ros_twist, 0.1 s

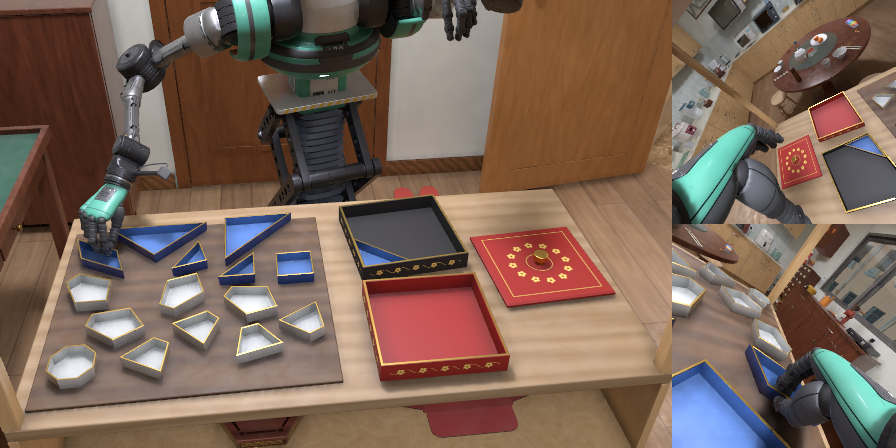R 346 -622 30, 20 -18 -96, 69 -67 27, 0, tips 15 39 124, 24 53 125, 7 53 125, -10 40 64, -21 39 58. L 459 86 474, 0 0 -100, -100 0 0, 96, tips 15 12 123, 21 -106 124, 4 -106 125, -13 -107 122, -28 -104 102. Base. Camera 1646 -592 965, -76 29 -59, 36 93 0

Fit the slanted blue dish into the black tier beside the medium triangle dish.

right_twist: {linear: {x: 0.000, y: -0.001, z: 0.005}, angular: {x: 0.00, y: 0.00, z: 0.00}}
right_gripper: {position: 0.000}
right_thumb: {thumb_x: 0.000, thumb_y: 0.000, thumb_z: 0.000}
right_index: {index_x: 0.000, index_y: 0.000, index_z: 0.000}
right_middle: {middle_x: 0.000, middle_y: 0.000, middle_z: 0.000}
right_ring: {ring_x: 0.000, ring_y: 0.000, ring_z: -0.016}
right_little: {little_x: 0.000, little_y: 0.000, little_z: 0.000}
left_twist: {linear: {x: 0.000, y: 0.000, z: 0.000}, angular: {x: 0.00, y: 0.00, z: 0.00}}
left_gripper: {position: 0.096}
left_thumb: {thumb_x: 0.000, thumb_y: 0.000, thumb_z: 0.000}
left_index: {index_x: 0.000, index_y: 0.000, index_z: 0.000}
left_middle: {middle_x: 0.000, middle_y: 0.000, middle_z: 0.000}
left_ring: {ring_x: 0.000, ring_y: 0.000, ring_z: 0.000}
left_little: {little_x: 0.000, little_y: 0.000, little_z: 0.000}
cmd_vel: {linear: {x: 0.000, y: 0.000}, angular: {z: 0.00}}
